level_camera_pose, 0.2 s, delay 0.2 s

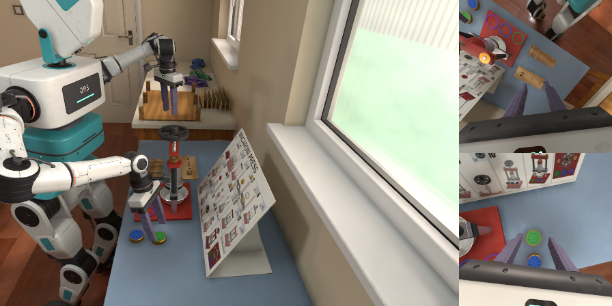R -180 730 732, 24 97 -5, -20 -1 -98, 70. L -212 477 1179, 5 100 4, -75 1 66, 44. Base. Camera 786, 4 49 87, 100 -9 0
R455682433524597495480499402070 L447619545505600504425501566044 B500500500

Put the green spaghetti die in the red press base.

R456684434525597495480500402070 L442629565500600500417500556044
